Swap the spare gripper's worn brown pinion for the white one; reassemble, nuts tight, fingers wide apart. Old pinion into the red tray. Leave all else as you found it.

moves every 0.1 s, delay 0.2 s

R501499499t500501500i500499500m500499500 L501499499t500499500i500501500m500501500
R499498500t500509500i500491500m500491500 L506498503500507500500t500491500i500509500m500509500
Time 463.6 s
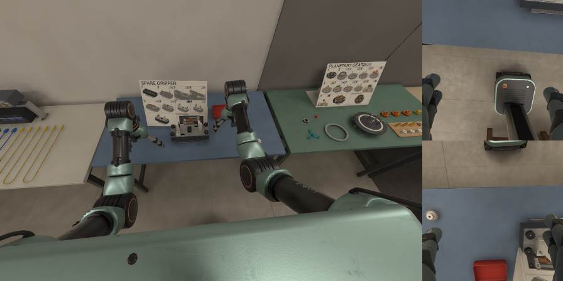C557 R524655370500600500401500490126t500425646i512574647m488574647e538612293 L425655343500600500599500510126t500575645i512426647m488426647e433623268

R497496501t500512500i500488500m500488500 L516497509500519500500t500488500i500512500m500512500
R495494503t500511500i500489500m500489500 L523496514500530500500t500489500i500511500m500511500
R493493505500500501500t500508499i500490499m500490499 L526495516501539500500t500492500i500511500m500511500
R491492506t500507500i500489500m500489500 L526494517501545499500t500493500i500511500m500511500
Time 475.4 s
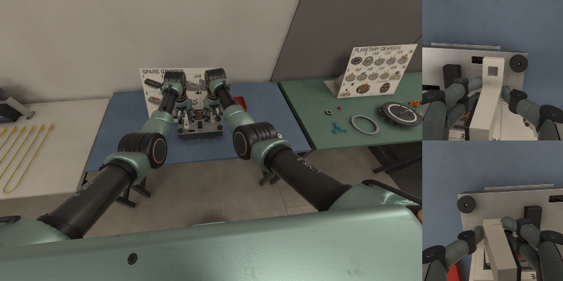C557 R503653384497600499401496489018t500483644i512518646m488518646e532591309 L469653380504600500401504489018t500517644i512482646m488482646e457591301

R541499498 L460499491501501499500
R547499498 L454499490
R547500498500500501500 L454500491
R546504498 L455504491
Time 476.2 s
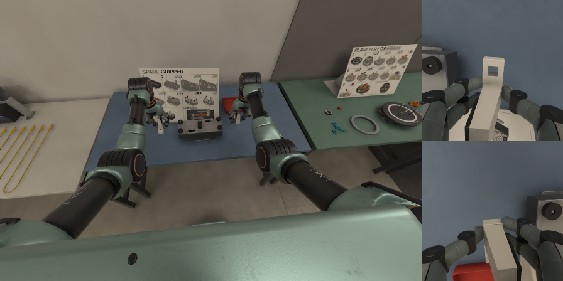C557 R538656383494600500401494489018t500483644i512518646m488518646e550605304 L435656375505600501401505490018t500517644i512482646m488482646e440603294

R512539499 L488539497
R506535499 L494535498501500500500
R502527499501500501500 L498528498
R500518498 L500518498
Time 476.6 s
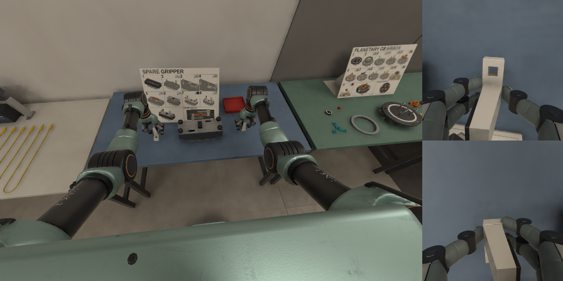C557 R546673383493600499401493488018t500483644i512518646m488518646e557606304 L426673373506600501401506490018t500517644i512482646m488482646e433603294

R500512497 L501511498
R500505498 L501504498
L501501498
hold
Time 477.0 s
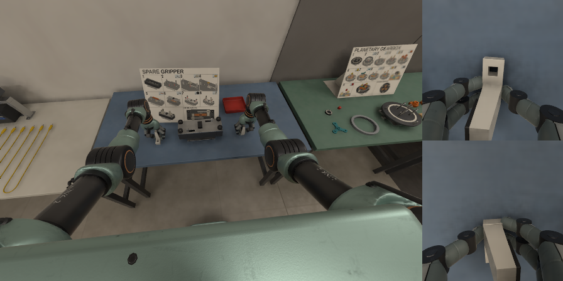C557 R547681383492600500401492488018t500483644i512518646m488518646e557605305 L426681373506600501401506490018t500517644i512482646m488482646e433600296

hold
Rt500519492i500483493m500484494 L501499498500500499500t500481492i500517494m500517494
Rt500508497i500493498m500493498 Lt500492497i500507498m500507498
Rt500499500i500501500m500501500 Lt500501500i500499500m500499500
Rt500498500i500502500m500502500 Lt500502500i500498500m500498500
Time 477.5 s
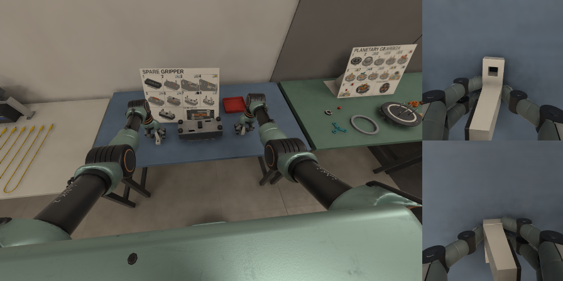C557 R547681384492600501401493488018t500483644i512518646m488518646e557604306 L426681374506600502401506490018t500517644i512482646m488482646e433600296

R500499498t500497500i500503500m500503500 L500499498t500503500i500497500m500497500
R500497498t500496501 L500498499t500503500
R500487498 L500494499
R500474499t500497500i500501500m500501500 L500489498t500503501
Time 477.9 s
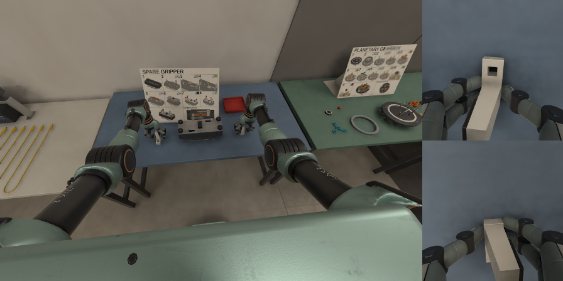C557 R546681384492600500401492488023t500481644i512521646m488521646e557605305 L426680373507600502401507490022t500519644i512479646m488479646e433600296

R500463498t500497500i500502500m500501500 L500484497t500503501i500499500m500499500
R500457498m500502500 L500480497t500503501
R501464498499503500500t500498501 L500476498i500498500m500499500
R500473499499508500500 L500474498t500502500m500499500
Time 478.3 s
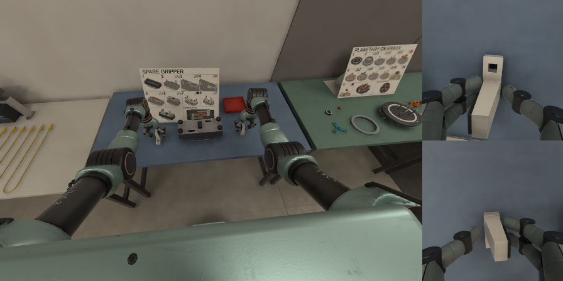C557 R546671383492600501401492488028t500477645i512523646m488522646e557607303 L426677373507600502401507490027t500522645i512478646m488478646e433602294

R497481498498516500500 L500474499
R494485498498524500500 L500475499t500501500
R491488498498532500500 L501477499500502500500
R488492496497537500500 L502480498500505500500
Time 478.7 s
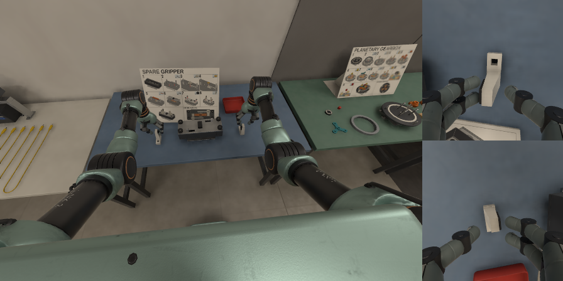C557 R546659383492600500400492501031t500475645i512524646m488524646e557607303 L426667373507600502401507490031t500524645i512476646m488477646e433604293

R486495496497545499500 L504483498501508501500
R486496496496552499500 L508486498501512501500
R485497496496554500500 L514490498500517501500
R486498497497555499500 L519492499501522501500
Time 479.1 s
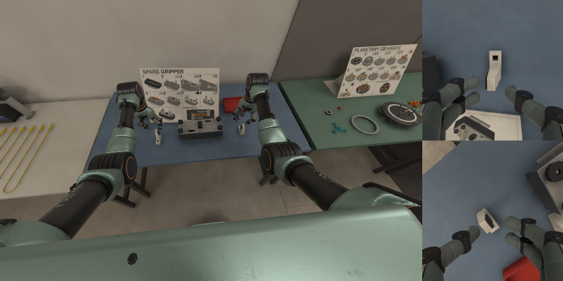C557 R541655382493600501416494554031t500475645i512524646m488524646e554607303 L427658373506600502400506497031t500525645i512476646m488477646e433604292

R485499497497555499500 L523495498501524501500
R486499497497555499500 L526498498501524502500
R485499497498555499500 L527498498501525502500
R486499496498555499500 L526499498501525501500
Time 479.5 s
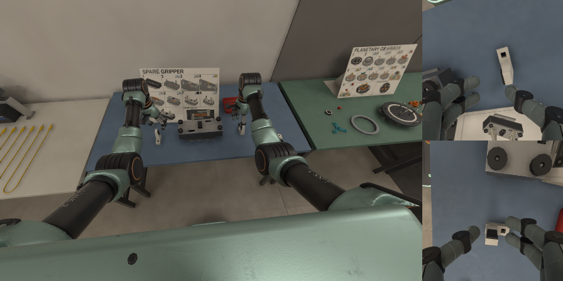C557 R535655381495600500482499598031t500475645i512524646m488524646e549606302 L435655373505600502404505527031t500525645i512476646m488476646e438605292

R485499496498556500500 L526499498501525501500
R486499496498555500500 L526499498500524501500
R485499496498555499500 L526498498500524501500
R485499496498555499500 L524498498501524502500
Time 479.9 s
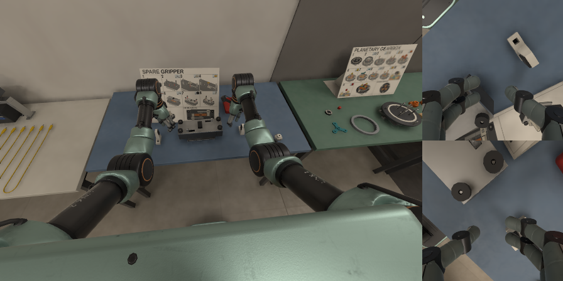C557 R529655380496600500560502580031t500475645i512524646m488524646e545606302 L446655373504600501420502560031t500525645i512476646m488476646e446605292

R485498497499555499500 L521500498501525502500
R485498497499556499500 L519502498500525501500
R485499497499556499500 L514503499500524501500
R485500497500553499500 L509505499500521501500
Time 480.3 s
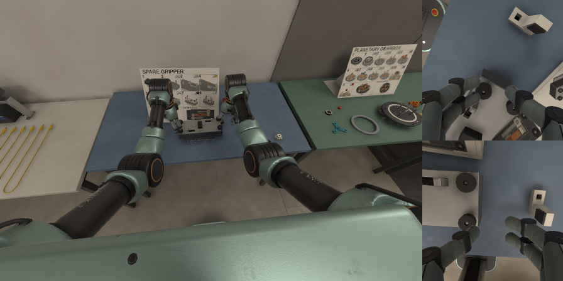C557 R522655379497600500599503511031t500475645i512524646m488524646e540605301 L456655372501600501447500585031t500525645i512476646m488476646e453604292

R486501496500547499500 L504507498500518501500
R486502496500540500500 L501507498500514500500
R491506497500534500500 L500507498500509500500
R495510498500529500500 L500506499501505500500
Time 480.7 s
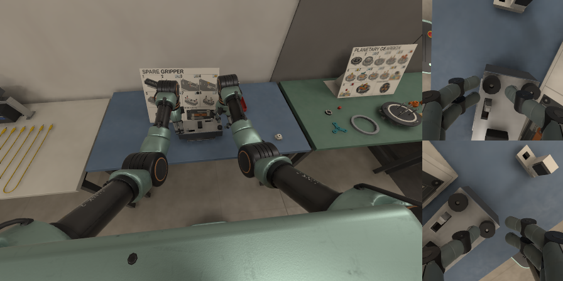C557 R516655378499600500578501438031t500475645i512524646m488524646e536604301 L461657372500600500477500597031t500525645i512476646m488476646e456603292

R498512498500518500500 L501505499
R499512498500509500500 L500505499500500500500
R500507499500504500500
hold
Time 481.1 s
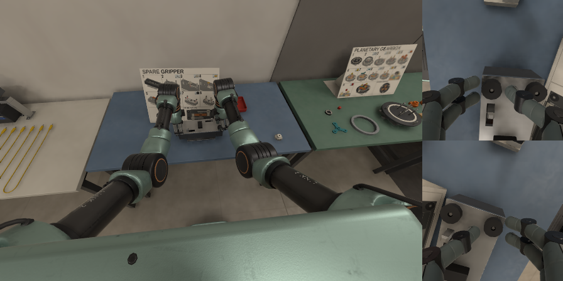C557 R513659378500600500546501411031t500475645i512524646m488524646e535604300 L461661372500600501487499599031t500525645i512476646m488476646e456604292

hold
hold
R500498499500498500500t500508500i500492500m500493500 L501499498500499500500t500493500i500508500m500508500
R500498499500497500500t500504499i500498500m500498500 L501499499500497500500t500489500i500511500m500511500
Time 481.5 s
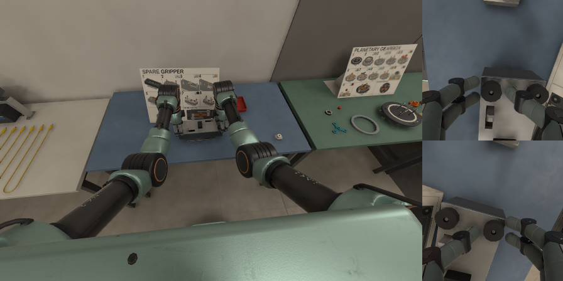C557 R513662378500600500543500410031t500475645i512524646m488524646e535603300 L461662372500600500486500599031t500525645i512476646m488476646e456604292

R500498499500497500500t500516494i500488496m500488496 L501498499500497500500t500497499i500502499m500503499
R501499499500497500500t500505500i500495500m500496500 L500498499500497500500t500486494i500510496m500510496
R501499499500495500500t500498501i500500501 L500499498500496500500t500473485i500520491m500521490
R500498498500493500500t500508497i500494498m500495499 L500498498500493500500t500464478i500528487m500529486
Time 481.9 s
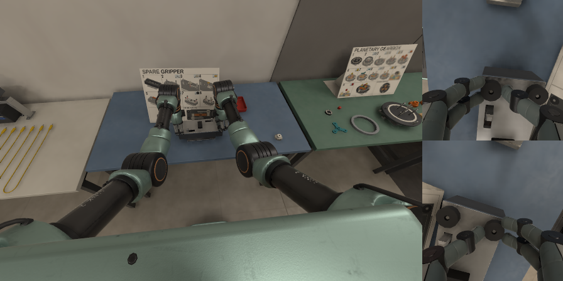C557 R513661378500600500547500412018t500483644i512518645m488517645e535603301 L461661372500600500483500599021t500520645i512482646m488482647e456603292

R500499498500488500500t500524488i500481492m500482493 L500498498500487500500t500466479i500526488m500528486
R500499498501480500500t500532481i500475488m500477489 L500497498500480500500t500465478i500526487m500529485
R500498498501464500500t500525487i500480492m500482492 L500497498501465500500
R501498497500450500500t500526486i500479491m500480491 L500497498501450500500t500466479
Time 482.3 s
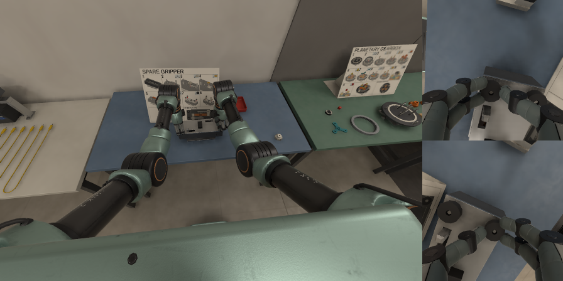C557 R513661378500600500559500420015t500484644i512517645m488516645e535603301 L461662372500600500468500595015t500516644i512485645m488484645e456603292

R501498497500444500500i500478491m500479491 L500497498500444500500
R501498497500442500500t500528484i500477490m500478490 L500497498500442500500
R501498497501442500500t500532481i500474488m500475488 L500497497500442500500
R501498498501441500500t500535478i500471486m500472487 L500497497500441500500
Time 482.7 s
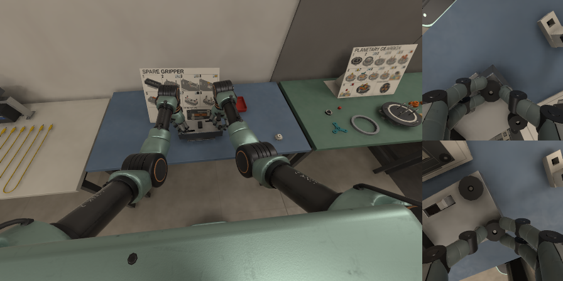C557 R512661377500600500598500480014t500485644i512516645m488516645e535603300 L461662372500600500413500549015t500516643i512485645m488484645e456604292

R501498498500441500500 L500497498500441501500
R502498498500441500500 L501497498500441501500
R502498498500442500500m500473486 L501497498500442500500
R502498499500442500500 L501497498500441500500
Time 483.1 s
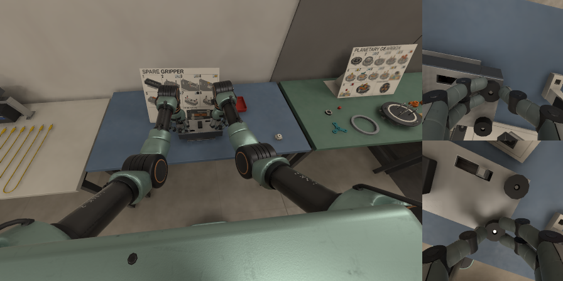C557 R512661377500600500578500562014t500485644i512516645m488515645e534604300 L460662372500600500406500465014t500516643i512485645m488484645e456604291

R502498499500442500500 L501497498500442500500
R502498499500442500500 L501497498500443500500
R501498499500441500500 L501497498500441500500
R501498499500441500500 L501497498500441500500
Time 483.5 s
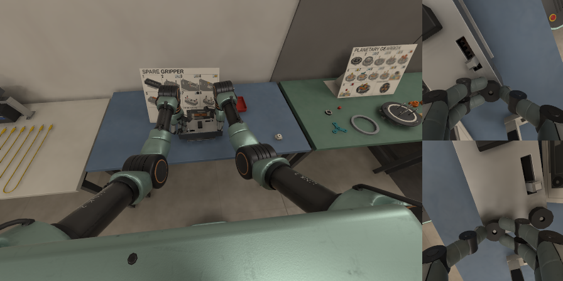C557 R513661377500600500503500600014t500485644i512516645m488515645e534604300 L461662371500600500466500406014t500516643i512485645m488483645e456605291

R501498499500442500500 L501497499500442500500
R501498500500441500500 L500497499500441500500
R500498500500443500500 L500497499500442500500
R500498500500442500500 L500497499500442500500
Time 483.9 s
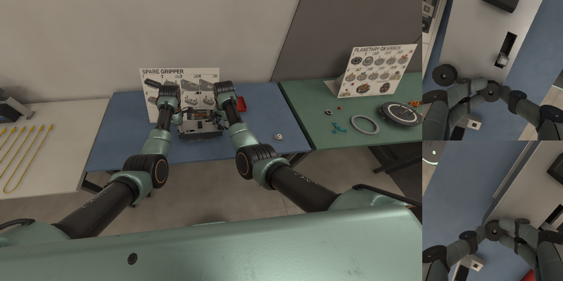C557 R513661377500600500425500566014t500485644i512516645m488515645e535604299 L461662371500600500551500414014t500516643i512485645m488484645e456604291

R500498499500442500500 L500497499500443500500
R500498499500441500500 L500497499500441500500
R499498499500443499500 L500497499500442500500
R499498499501442499500 L500497499501442500500
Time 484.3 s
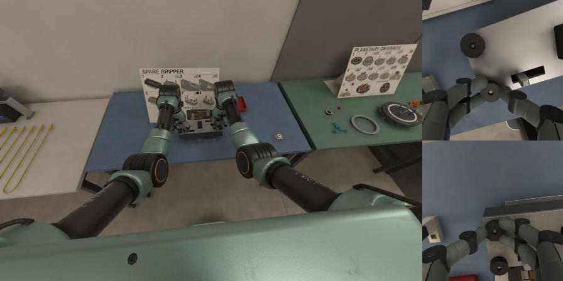C557 R513661377499600500401499485014t500485644i512516645m488515645e535604300 L461662372500600500599500483014t500516643i512485645m488484645e456604292

R499498499501441500500 L499497498501441500500
R499498498500441500500 L499497498500442500500
R499498498500441500500 L499497498500442500500
R499498498500447500500 L499497498500446500500
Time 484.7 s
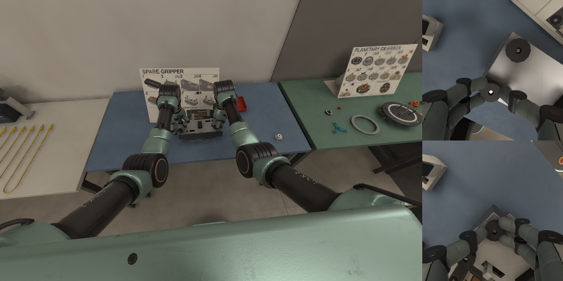C557 R513661378500600500448500415014t500485644i512516645m488515645e535604300 L461661372500600500576500565014t500516643i512486645m488484645e456604291

R500498498501466500500 L500497498500465500500
R500498498501488500500
L500497498501498500500i500525488m500530485
hold
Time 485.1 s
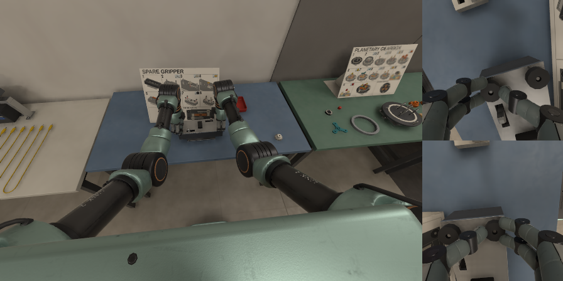C557 R513661378500600500507500400014t500485644i512516645m488515645e535603300 L461661372500600500524500597014t500516643i512486645m488484645e456603292

hold
R501497498500503500500t500527485i500478490m500479490 L500496498500504500500t500474486i500519492m500523490
R501495498500510500500t500510496i500492497m500492497 L501494498500510500500t500491496i500507497m500508497
R501493498501529500500t500499500i500501500m500501500 L501492498500528500500t500501500i500499500m500499500
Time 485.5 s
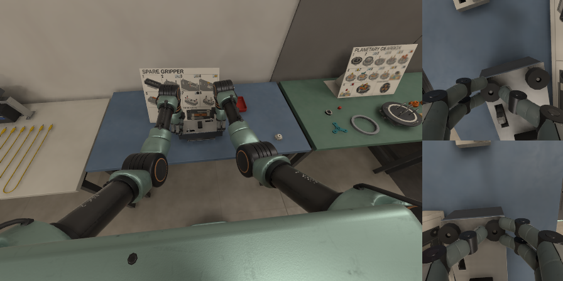C557 R513661378500600500507500400014t500485644i512516645m488515645e535603300 L461661372500600500524500597014t500516643i512485645m488484645e456604292

R501490497501547500500t500498500i500502500m500502500 L501490497501547500500t500502500i500498500m500498500
R501490497500554500500t500498500i500502500 L501490497501555500500
R501495498500557500500m500501500 L501495497500557500500
R501500499500558500500t500497500i500502500m500502500 L500500498499558500500t500502501i500497500m500498500
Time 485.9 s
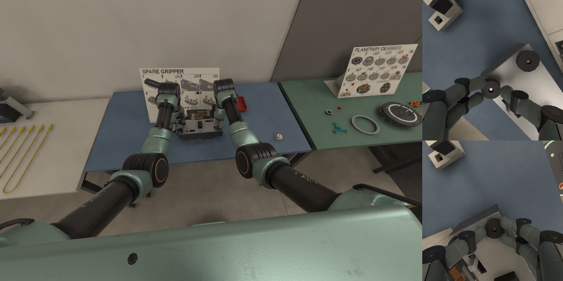C557 R513659378500600501458500409017t500483644i512518646m488517646e535604300 L461659372500600501568500574018t500518644i512483645m488482646e456604292

R501500499500556500500t500497501i500502501m500503501 L500501499500556500500t500503501i500496501
R501499498500557500500t500497501i500502501m500503501 L500500498500557500500t500503501
R500499497500557501500t500497501 L500499497500557500500t500503501m500498501
R500499497500557501500i500501500 L500498497500557500500
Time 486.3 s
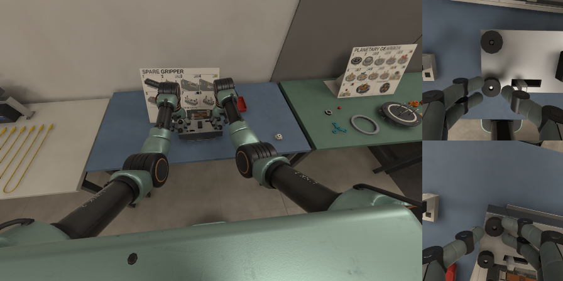C557 R514659378500600500404500472023t500480644i512520646m488520646e535604300 L461659372500600500600500497022t500520644i512481646m488480646e457604292

R500499497500557500500 L499498497500557500500
R500499498500556500500 L499499498500556500500i500499500
R499499498500557500500 L499500498500557500500
R500498498500557500500 L499499498500557500500
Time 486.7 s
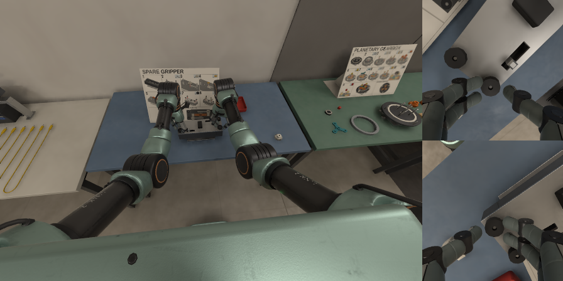C557 R513659377500600500417500555026t500478645i512521647m488521646e534604300 L461659372500600500563500422026t500522645i512479646m488479647e456604292

R499498498500557501500 L499499498500557500500
R499499498500556501500 L499499499500556500500
R500499499500558500500 L499499499500558500500
R500499499500558500500 L499498500500558500500
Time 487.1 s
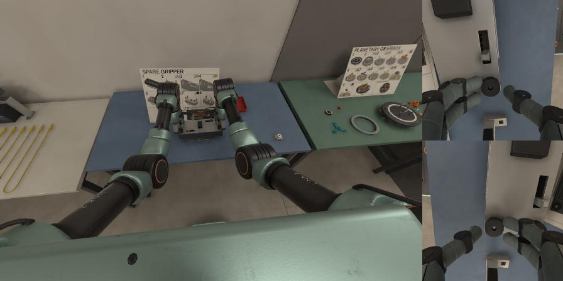C557 R513659377500600500485500599026t500478645i512521647m488521646e534604300 L461659371500600500484500401026t500522645i512479646m488478647e456604291

R499499499500557500500 L500498500500557500500
R499499499500557500500 L500499499501557500500
R499498500500556500500 L500499499501556500500
R500498500501556500500 L500499499500557500500
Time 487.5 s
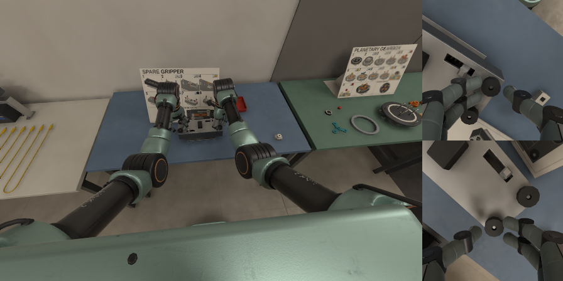C557 R513659377500600500566500575026t500478645i512521647m488521646e534604300 L460659372500600500414500449026t500522645i512479646m488478647e456604292

R500500500501557500500 L500500500500557500500
R500502499500557500500 L500502500500557500500
R500503499500558500500 L500503500500557501500
R501504500500557500500 L501503499500556501500
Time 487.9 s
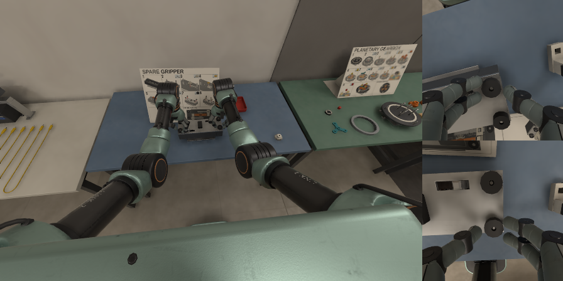C557 R512659378500600500600500500026t500478645i512521647m488521646e534603300 L460659372501600500405500531026t500522645i512479646m488478647e456604292

R501504499500558500500 L502503499500558500500
R501501499501556500500 L501501499500556499500
R501500499500541500500 L500500499501541500500
R500499499500516501500 L500499498501517500500
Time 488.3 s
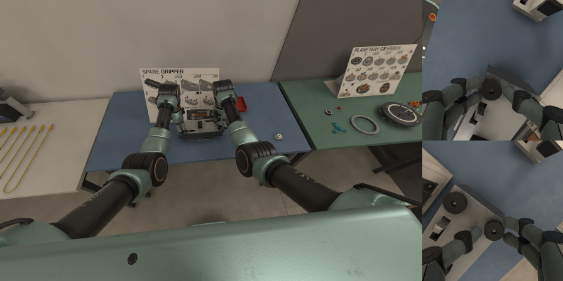C557 R513661378500600500565500424026t500478645i512521647m488521646e534603301 L461661372500600500461500592026t500522645i512479646m488478647e456603292

hold
hold
R501499499500499500500t500501500i500498500m500499500 L500499499500499500500t500499500i500501500m500502500
R500499499500498500500t500504500i500495500m500495500 L500499499500498500500t500496500i500504500m500505500
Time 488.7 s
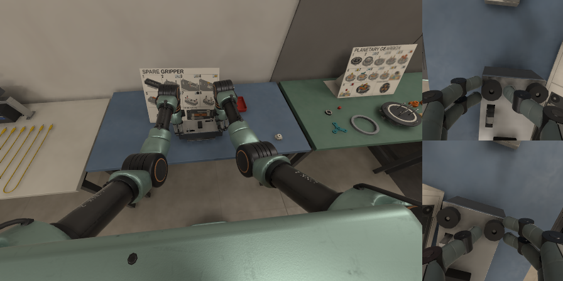C557 R513661378500600500544500410026t500478645i512521647m488521646e535603301 L461661372500600500486500599026t500522645i512479646m488478647e456604292

R500499498500496500500 L500499499500495500500
R500499498500490500500t500504500i500495500m500495500 L500499499500490500500t500496500i500504500m500506499
R500499498501472500500t500504500i500501500m500501500 L499499498500472500500t500501500i500504500m500501499
R499498498501453500500t500505499i500496499m500496499 L499499498500454500500t500496499i500502500m500504499
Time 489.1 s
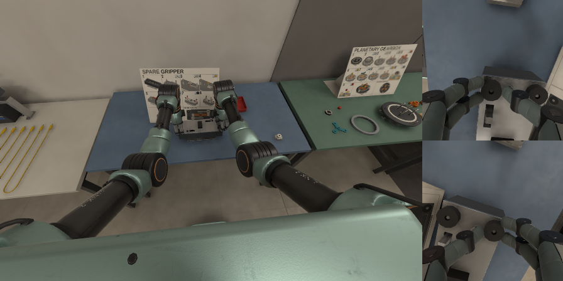C557 R513661378500600500548500412020t500481645i512518647m488518647e535603301 L461661372500600500480500598021t500520645i512482646m488482647e456604292

R500498498500445499500t500514494i500488495m500489496 L499499498500445500500t500486495i500509497m500511496
R500499498500443499500t500522489i500480492m500481492 L500498498500443500500t500476489i500515494m500518493
R500499498500443500500t500524487i500480491m500480491 L500498498500443500500t500475487i500518492m500521491
R500498498500443500500t500524488i500480492m500480492 L500498498500443500500t500476488i500518492m500522491
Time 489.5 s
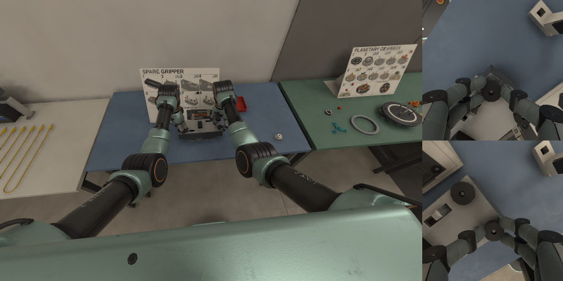C557 R513661378500600500593500463016t500483645i512516646m488516646e535603300 L460661372500600500423500564016t500517645i512484646m488483646e456604292

R501498498500443500500 L500498498500443500500i500518492
R501498498500443500500 L500498498500443500500
R501498498500443500500 L501498498500443500500
R501498498500443500500 L501498498500443500500
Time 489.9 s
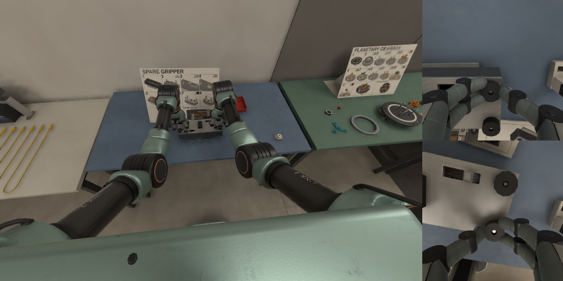C557 R512661377500600500589500545015t500484644i512515646m488515646e534603300 L460661372500600500401500484015t500516644i512485646m488484646e456604292

R501498498500443500500 L501498498500443500500
R502498498500442500500 L501498498500442500500
R502498498500442500500 L501498498500443500500
R501498499500443500500 L501498498500443500500
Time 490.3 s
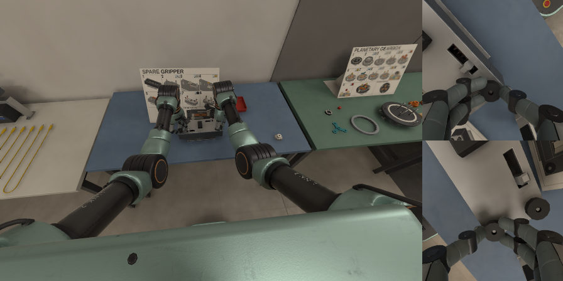C557 R513661377500600500524500597015t500484644i512515646m488515646e534604300 L461661371500600500447500415015t500516644i512485646m488484646e456605291

R501498499500443500500 L500498498500443500500
R501498499500443500500 L500498499500443500500
R501498499500444500500 L500498499500443500500
R501498499500443499500 L500498499500442500500
